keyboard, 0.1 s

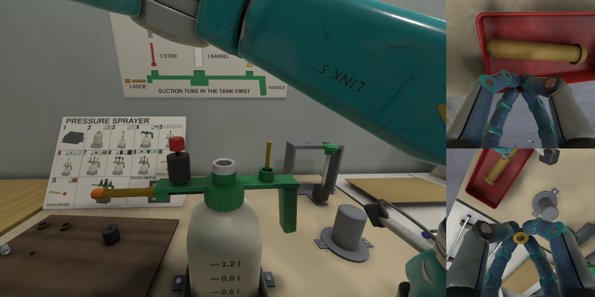R 276 35 171, 0 100 -1, 14 1 99, 12, tips 0 -12 123, 12 0 123, 0 13 123, -13 0 123. L 213 238 73, 20 98 1, 67 -14 73, 7, tips 0 9 123, 10 0 123, 0 -12 123, -11 0 123. Base. Head 22 17. Camera 320, 0 30 95, 100 0 0

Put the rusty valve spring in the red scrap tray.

R> x12 thumb 0 -1 1 L> f8 s1 x7
